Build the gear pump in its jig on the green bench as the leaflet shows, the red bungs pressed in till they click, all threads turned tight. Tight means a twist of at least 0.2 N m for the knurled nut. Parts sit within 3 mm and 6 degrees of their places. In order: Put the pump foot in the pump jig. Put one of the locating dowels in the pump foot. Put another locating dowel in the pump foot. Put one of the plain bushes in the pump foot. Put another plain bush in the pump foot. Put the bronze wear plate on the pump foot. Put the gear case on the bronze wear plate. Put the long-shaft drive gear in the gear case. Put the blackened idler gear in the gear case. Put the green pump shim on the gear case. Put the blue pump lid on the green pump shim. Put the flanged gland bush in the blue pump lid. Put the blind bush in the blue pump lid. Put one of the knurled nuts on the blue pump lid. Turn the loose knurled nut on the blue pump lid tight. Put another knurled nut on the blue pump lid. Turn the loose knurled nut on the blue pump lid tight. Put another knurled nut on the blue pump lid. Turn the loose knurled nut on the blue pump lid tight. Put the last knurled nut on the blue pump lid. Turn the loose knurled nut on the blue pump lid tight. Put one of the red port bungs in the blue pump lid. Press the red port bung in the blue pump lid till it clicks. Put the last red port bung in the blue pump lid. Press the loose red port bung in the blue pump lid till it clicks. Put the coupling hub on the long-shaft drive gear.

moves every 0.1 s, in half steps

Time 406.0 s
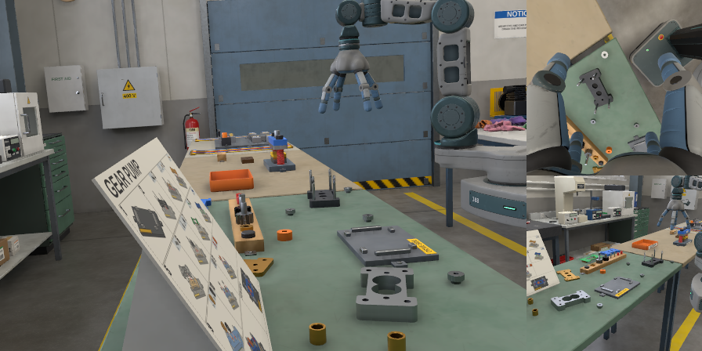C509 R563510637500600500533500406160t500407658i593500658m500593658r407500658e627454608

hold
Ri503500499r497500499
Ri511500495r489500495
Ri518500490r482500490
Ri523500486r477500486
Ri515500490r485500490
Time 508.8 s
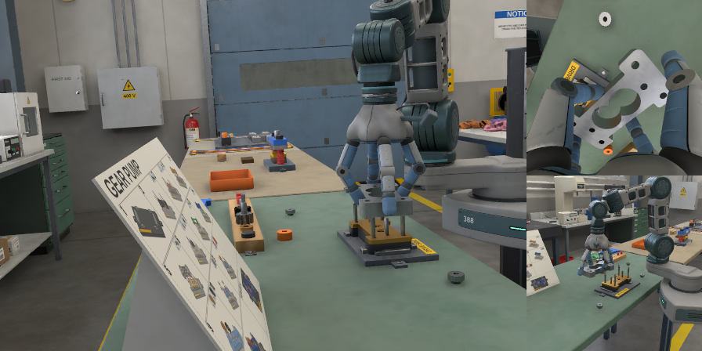C509 R548544481499600501400499506050t500467656i597500656m500536657r403500656e586455537

R520498604500486500500e533496591
R520502604503484499500
R519504602503486499500
R516510576501490498500
R509512547501494498500
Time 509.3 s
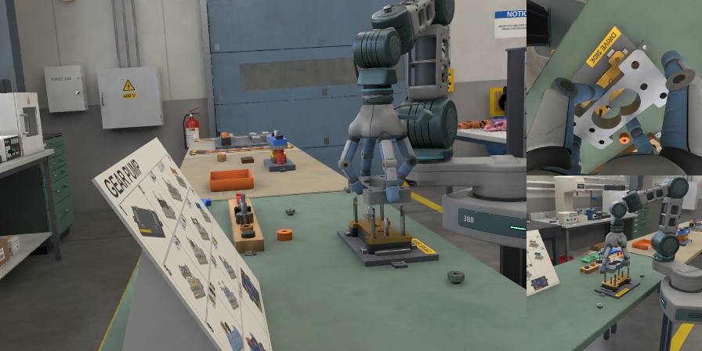C509 R553545507498600501400498494050t500467656i597500656m500536657r403500656e596454558

R504508521
R501502505502498501500
Rt500540476m500442452
hold
hold
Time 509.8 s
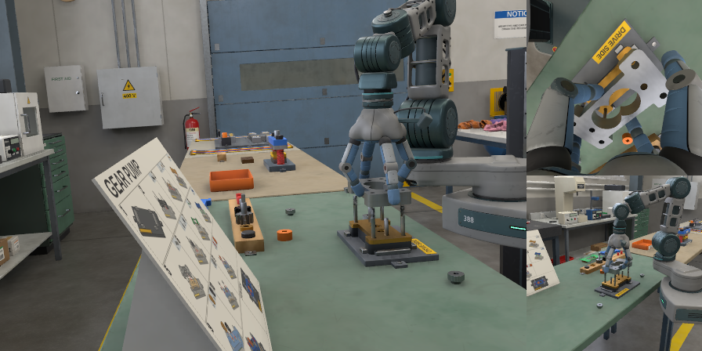C509 R553547509498600502400498492050t500466656i597500656m500536657r403500656e597454560

R500500500
R499504502498502499500
R499508502
R499508502
R500508500
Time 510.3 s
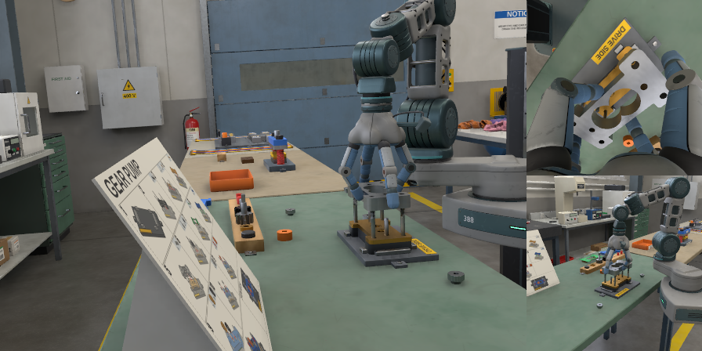C509 R553549510499600501400499492050t500466656i597500656m500536657r403500656e596454559

R500508500
R500508500
R500508500
R501508498
R500508500
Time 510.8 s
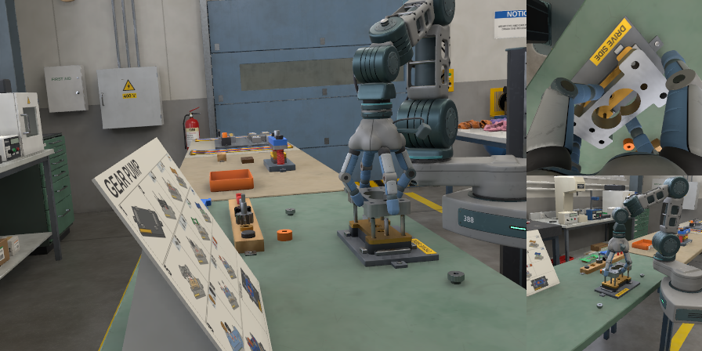C509 R553552509499600501400499492050t500466656i597500656m500536657r403500656e595454558

R500508500
R500508500499500502500
R500508500
R500508500
R500510500
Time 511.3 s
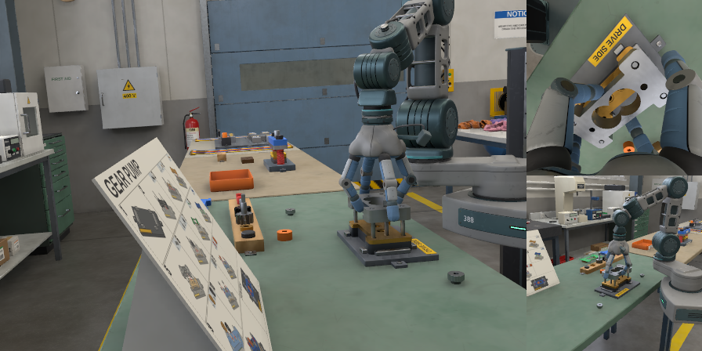C509 R553555509498600501400498492050t500466656i597500656m500536657r403500656e595454557

R500510500
R500508500
R500508500
R500508500t500540477m500442451
R500508500
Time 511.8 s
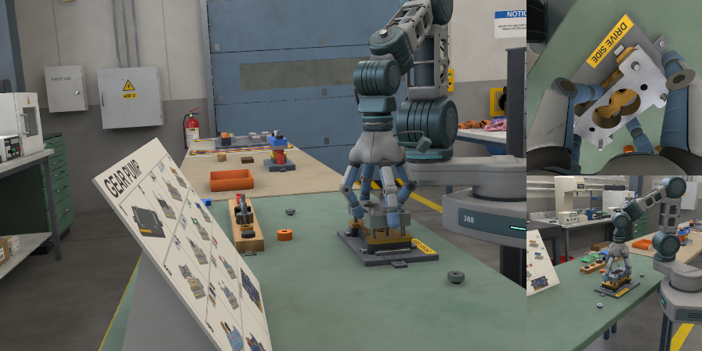C509 R553558509498600501400498492050t500466656i597500656m500536657r403500656e593454555

R502508501
R500510500
R500510500
R500508500e489502498
R500508500e490502501
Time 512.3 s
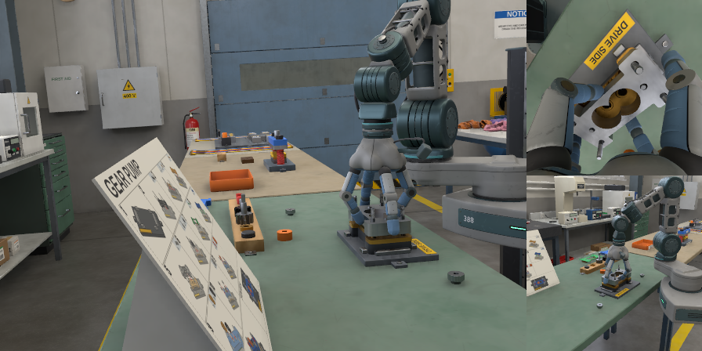C509 R553562509498600501400498492050t500466656i597500656m500536657r403500656e592454554

R501508503e494502499
R500508500e495502497
R500508500e496502495
Re498502496
hold
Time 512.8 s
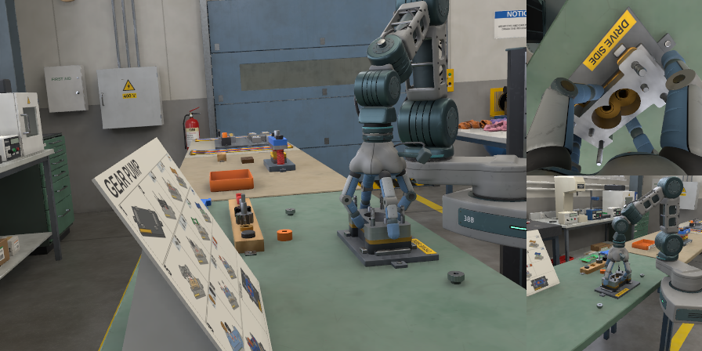C509 R553563509498600501400498492050t500466656i597500656m500535657r403500656e590454553

R500498500
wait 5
R500500500t500524490m500461478
Rt500502499m500496499
Rt500498500m500502500
Rt500496500m500504500
Rt500493500i506500497m500507500r494500497
Rt500491501i516500491m500507500r484500491
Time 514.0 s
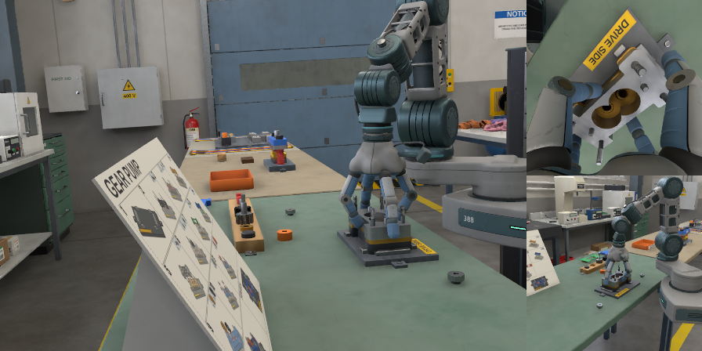C509 R553563509498600500400498492060t500461657i598500655m500540658r402500655e590454554

Rt500494501i518500489m500505500r482500489
Ri514500491m500502500r486500491
R502490501i511500492r489500492
R502468501i508500494r492500494
R497442501t500511500i508500494m500489500r492500494
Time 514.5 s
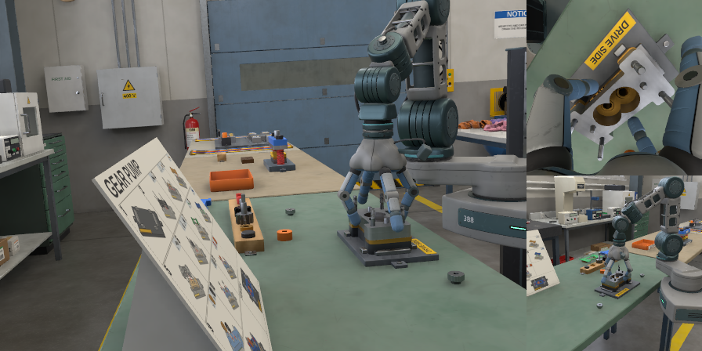C509 R553560510498600500400498492070t500455658i619500642m500545658r381500642e592454555

R488420505t500512500m500487500
R472418516501498498500t500512500m500487500
R449434532t500513500i501500499m500487500r499500499
R428458544501498498500t500504499m500494498
R415480550501496498500t500517492i498500502m500474488r502500502
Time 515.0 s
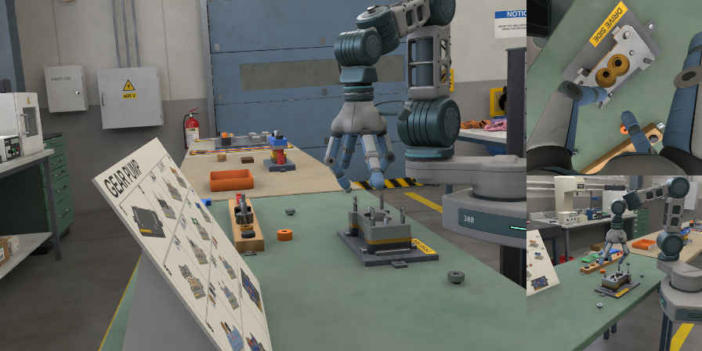C509 R543543515499600500400499491036t500473658i624500638m500528658r376500638e595454560

R411494552t500504499i499500500m500494498r500500499
R410502554502496501500t500517492i498500502m500475487r502500502
R413504553t500495504i501500499m500508505r499500499
R413506553500496500500t500503499i500500499m500494498r501500500
R411506552t500514492i497500502m500480487r503500502
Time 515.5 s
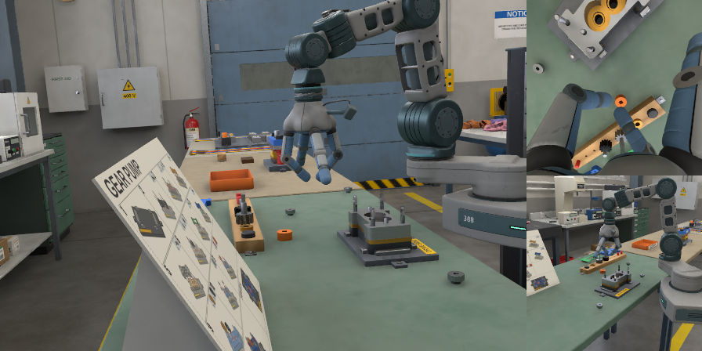C509 R520542529500600500401500487013t500481655i623500639m500514653r377500639e583456556

R411506552t500499501i500500499m500502502r500500499
R411506552501496503500t500505498i497500503m500492496r503500503
R413506553t500489507i502500498m500518510r498500498e434528506
R411508552502496501500i502500499e430534508
R413510553i503500498r497500497
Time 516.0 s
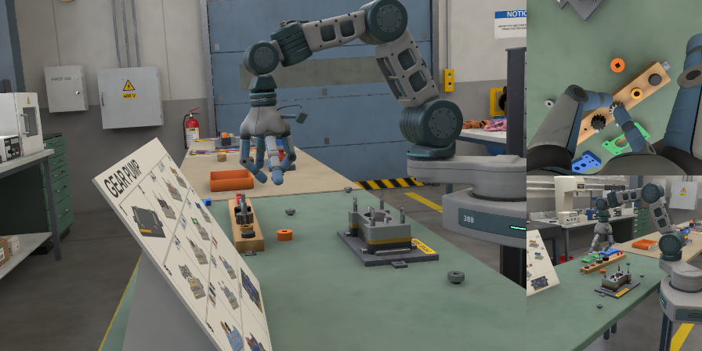C509 R496544544500600500401500484015t500481656i622500639m500515655r378500640e565462557

R424516543500498500500
R445518530r499500500
R469516517501498503500t500499500m500501500
R490508506
R497502501
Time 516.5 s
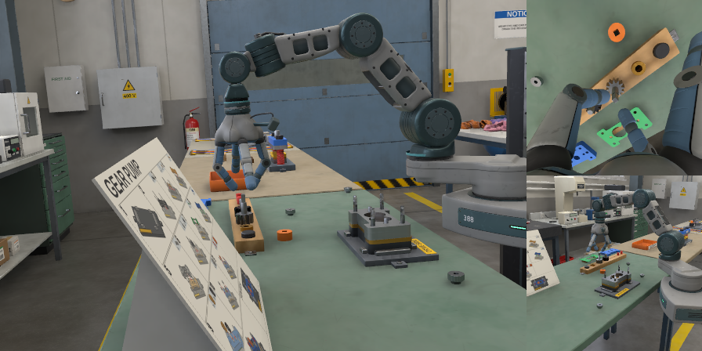C509 R484548551500600500402500482025t500478658i624500638m500522658r376500638e554469557

hold
hold
R499520497
R497542498
R498554499
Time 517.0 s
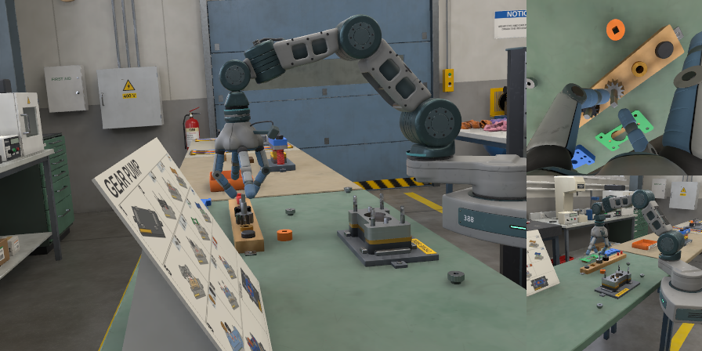C509 R483553551500600501402500482025t500478658i624500638m500522658r376500638e553470557

R500550500
R500532500
R500514500
R500504500
hold
hold
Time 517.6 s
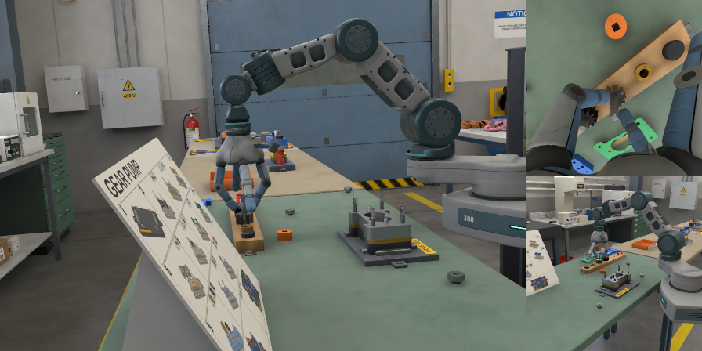C509 R483559551500600501402500482025t500478658i624500638m500522658r376500638e552471557

Rt500505500m500495500
hold
Rt500506500m500495500
Rt500506500m500495500
Rt500506500m500495500
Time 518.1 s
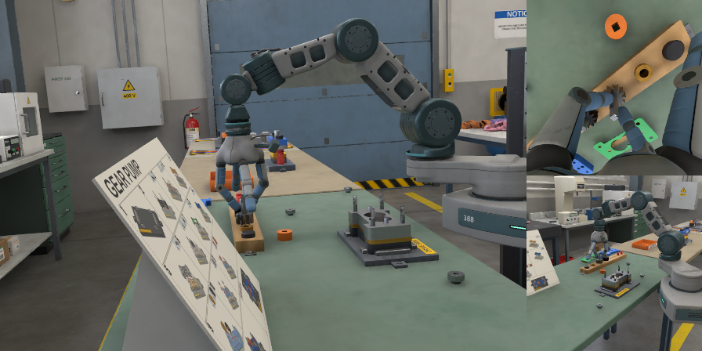C509 R483559551500600501402500482014t500484658i624500638m500517658r376500638e552471557

Rt500501500m500495500
Rt500504497m500494497
Rt500512493i497500503m500483490r502500502
Rt500519489i494500505m500474483r506500505
Rt500520488i493500506m500472481r507500506
